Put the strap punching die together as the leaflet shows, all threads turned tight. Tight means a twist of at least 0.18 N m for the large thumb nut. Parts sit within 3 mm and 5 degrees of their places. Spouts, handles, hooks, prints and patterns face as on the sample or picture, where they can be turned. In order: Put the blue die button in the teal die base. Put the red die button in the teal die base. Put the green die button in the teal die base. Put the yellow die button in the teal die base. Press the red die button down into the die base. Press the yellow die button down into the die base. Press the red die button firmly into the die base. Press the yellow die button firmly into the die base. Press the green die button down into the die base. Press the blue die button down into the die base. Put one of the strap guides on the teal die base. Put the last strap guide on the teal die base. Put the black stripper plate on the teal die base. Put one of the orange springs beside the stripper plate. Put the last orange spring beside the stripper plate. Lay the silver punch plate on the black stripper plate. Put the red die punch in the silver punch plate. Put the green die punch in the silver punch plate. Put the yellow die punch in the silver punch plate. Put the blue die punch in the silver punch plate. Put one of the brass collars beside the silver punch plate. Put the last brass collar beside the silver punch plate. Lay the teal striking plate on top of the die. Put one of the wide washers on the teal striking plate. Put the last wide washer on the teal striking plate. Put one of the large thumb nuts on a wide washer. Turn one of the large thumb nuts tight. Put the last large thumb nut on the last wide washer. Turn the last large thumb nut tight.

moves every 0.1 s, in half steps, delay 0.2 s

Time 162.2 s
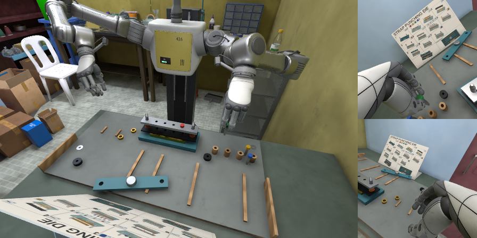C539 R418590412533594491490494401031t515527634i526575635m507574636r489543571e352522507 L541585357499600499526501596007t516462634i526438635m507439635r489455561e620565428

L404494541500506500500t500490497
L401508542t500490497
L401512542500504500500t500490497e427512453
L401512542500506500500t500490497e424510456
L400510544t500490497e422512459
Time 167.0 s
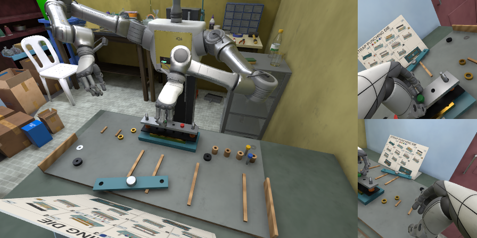C539 R418591412533594491490494401031t515527634i526575635m507574636r489543571e352522507 L489602377498600498535503594025t515470634i526429636m507429636r489457570e584580406

L501488503
L502476501
L504460500
L514446498500504500500
L529438494500508500500
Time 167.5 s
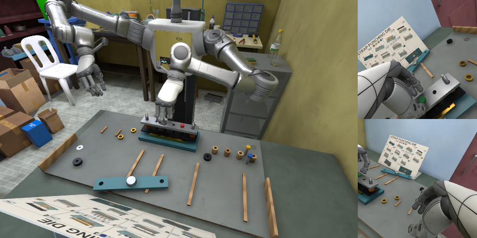C539 R418591412533594491490494401031t515527634i526575635m507574636r489543571e352522507 L489599377498600498535503594024t515469634i526429636m507429636r489456571e584579406

L552452487500514500500
L574482479500522500500e581480534
L590506472501526498500
L598516470501528498500
L599520471500528500500
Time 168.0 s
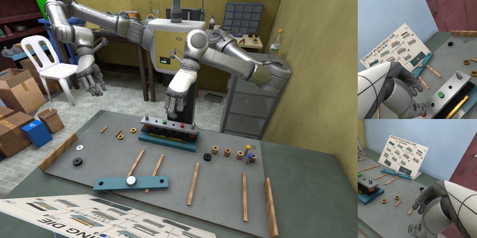C539 R418591412533594491490494401031t515527634i526575635m507574636r489543571e352522508 L501589373498600498547502588024t515469634i526429636m507429636r489456571e595571409

L599522471500528500500
L600522469500528500500
L598522470500530500500
L598522470501530498500
L598522470501528498500
